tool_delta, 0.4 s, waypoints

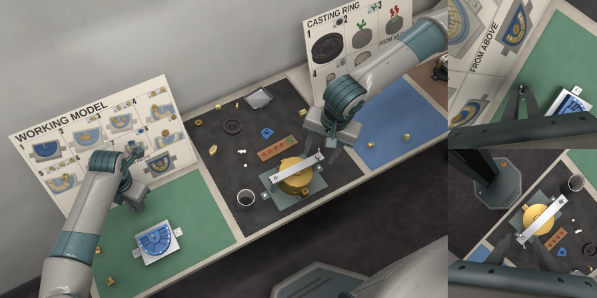R 236 842 458, 0 100 0, -89 0 45, 60. L -292 944 353, 0 100 0, 91 0 -41, 16. Base. Camera 1810, -3 87 50, 100 4 0

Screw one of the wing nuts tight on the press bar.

R500501501500500480448 L500500500500500500484 B500500500
